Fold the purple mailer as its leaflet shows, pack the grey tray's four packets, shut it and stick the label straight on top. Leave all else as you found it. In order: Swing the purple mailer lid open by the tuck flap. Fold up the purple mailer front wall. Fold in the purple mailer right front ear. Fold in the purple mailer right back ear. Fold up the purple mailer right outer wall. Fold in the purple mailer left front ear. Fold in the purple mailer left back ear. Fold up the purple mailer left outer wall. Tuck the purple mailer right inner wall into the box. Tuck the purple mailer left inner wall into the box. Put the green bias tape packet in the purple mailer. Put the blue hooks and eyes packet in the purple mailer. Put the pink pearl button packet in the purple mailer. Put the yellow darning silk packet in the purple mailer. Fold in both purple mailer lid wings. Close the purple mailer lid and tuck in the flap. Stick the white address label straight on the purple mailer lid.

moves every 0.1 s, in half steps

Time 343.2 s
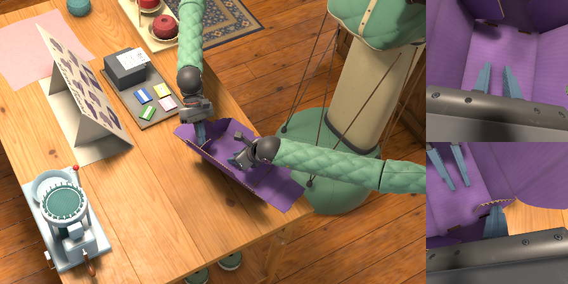C554 R514899531523571434423472443000e507860694 L538910526454580538565501576023e679832466

R533502469498502502500
R502500508504498502500
R472496555510496504500
R461500585524492509500
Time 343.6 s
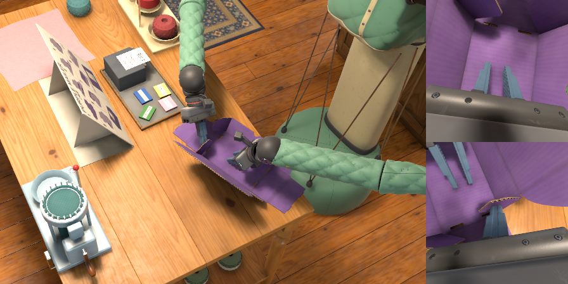C554 R513899535522575438424473441000e507859695 L538910526454580538565501576023e679832466

R466506595539488515500
R463512591547486518500
R457516584549488520500
R453518574549492520500e471450477
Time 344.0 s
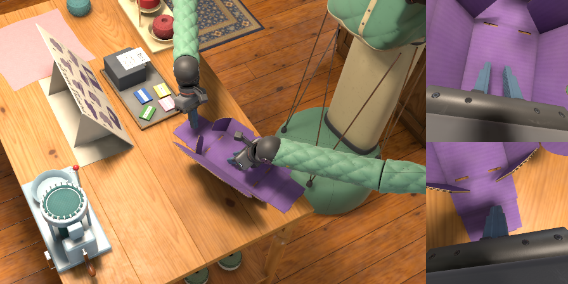C554 R504903553515593467433485427000e501848698 L538910526454580538565501576023e679832466

R448518566547494520500e473454467
R442518564549494522500
R446516558545496520500
R465508537531498515500
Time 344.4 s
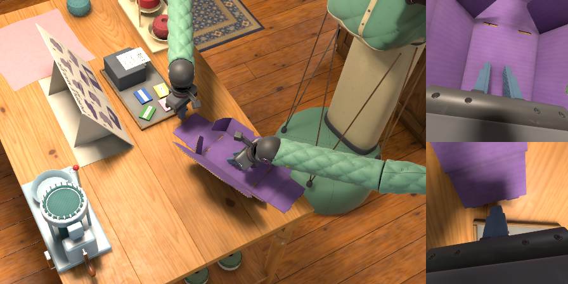C554 R493907565501600498436499423000e496840693 L538910526454580538565501576023e679832466

R489502516
R500498504
hold
hold
hold
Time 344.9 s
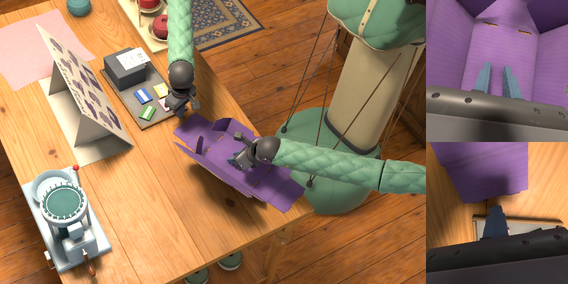C554 R493907566500600500437500423000e495839692 L538910526454580538565501576023e679832466

hold
R502500500
hold
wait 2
R504510498 L504520508
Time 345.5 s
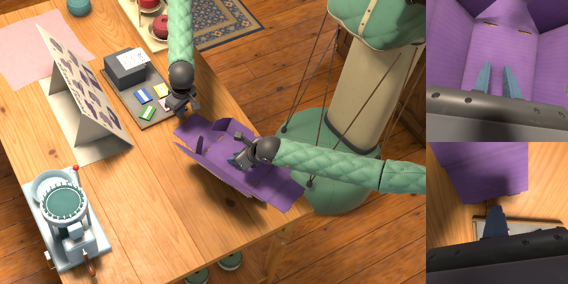C554 R493907566500600500437500423000e495839692 L538910526454580538565501576023e679832466

R506522496
R506524498
R504516500 L502520508
R508508498
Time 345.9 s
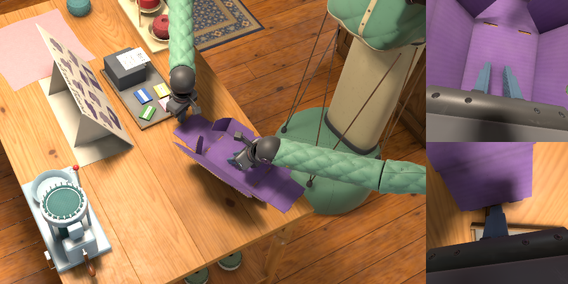C554 R494912565500600500437500423000e496841690 L538910526454580538565501576023e679832466

R510502494
R510502494
R510500496 L500520508
R508492496
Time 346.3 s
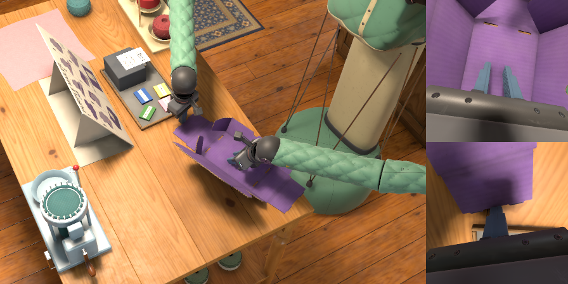C554 R495912564499600501436500423000e497841690 L538910526455580538565500576023e679832466

R510482494
R514472489
R518470487
R519470485
